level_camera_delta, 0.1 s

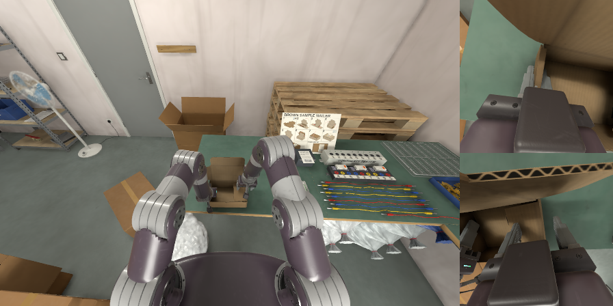R 85 760 489, -6 97 25, 100 6 1, 68. L -118 814 501, 1 81 59, 100 0 -1, 13. Base. Camera 840, 0 70 71, 100 0 0

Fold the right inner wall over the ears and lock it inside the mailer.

R493519504517499504501 L500504501502500500491 B500500500
